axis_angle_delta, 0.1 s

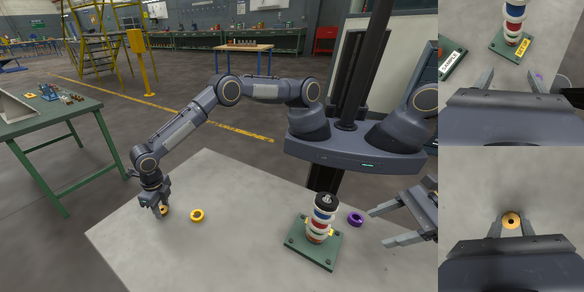R 548 -574 17, 0 1 -100, -100 -10 0, 37. L 453 42 98, 12 -66 -75, -98 -18 0, 74. Base. Camera 874 -189 561, -76 -35 -55, -38 92 -6

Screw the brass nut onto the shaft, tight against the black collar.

right position: -0.1 0.8 2.1; rotation: -0.34 -0.62 0.71 0.3; gripper: 2.9
left position: 0.0 0.0 0.0
base: 0.0 0.0 0.0
